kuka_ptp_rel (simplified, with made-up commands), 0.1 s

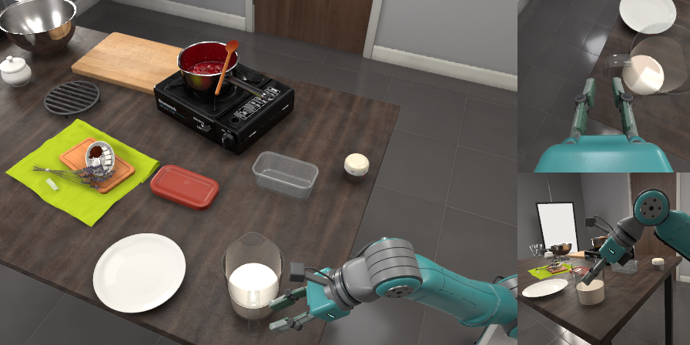R joints -52 22 110 -8 -87 5, 750 523 930, 54 47 -70, 68 -73 4, 29. Camera 524 828 1704, 46 -51 -73, -74 -67 0

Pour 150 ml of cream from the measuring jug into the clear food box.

PTP_REL {A1 0.08, A2 0.11, A3 -1.63, A4 -0.03, A5 1.89, A6 0.15}
